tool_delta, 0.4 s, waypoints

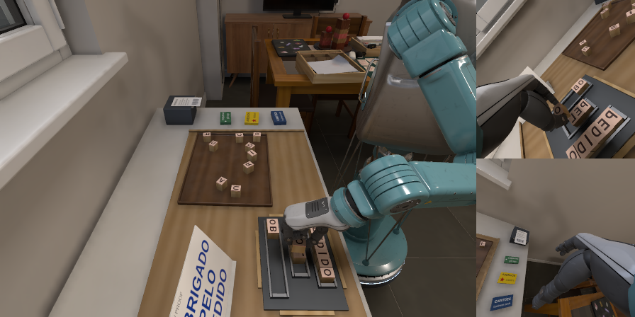R 120 106 927, 0 100 0, -84 0 54, 96, tips 15 -12 123, 21 106 124, 4 106 125. L 120 461 293, 0 100 1, 99 0 -16, 12, tips 15 -27 124, 15 -64 126, 7 -45 63. Base. Camera 555, 0 64 77, 100 1 0

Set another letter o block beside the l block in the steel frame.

R500500500 L479512514500500483488t500492498i501508497m500500500 B500500500
